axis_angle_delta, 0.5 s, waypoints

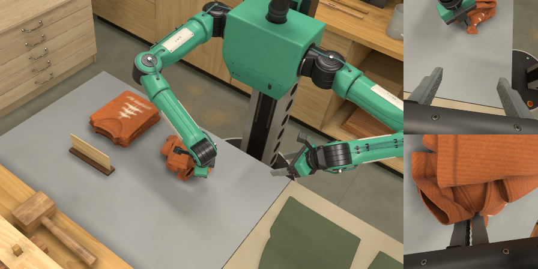R 509 26 27, -37 -21 -91, -78 -47 42, 4. L 477 304 228, 2 -71 -71, -100 -1 -1, 80. Base. Camera 1434 567 1304, -60 -36 -72, -58 81 8

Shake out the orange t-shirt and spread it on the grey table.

right position: 0.0 0.0 0.0; rotation: -0.70 0.72 0.02 0.1; gripper: 0.0
base: 0.0 0.0 0.0
